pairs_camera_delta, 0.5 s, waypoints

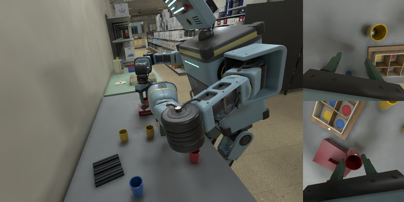R -43 -7 973, 9 90 42, -59 39 -71, 46. L 59 136 737, 10 90 42, 14 -43 89, 68. Base. Camera 546, -10 -90 -43

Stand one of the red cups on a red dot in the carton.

R: position x=+119 y=+30 z=-91 rotation rx=-0.1 ry=+0.2 rz=-0.3 grip=-3 | L: position x=-80 y=+83 z=-153 rotation rx=+2.0 ry=+17.3 rz=+8.2
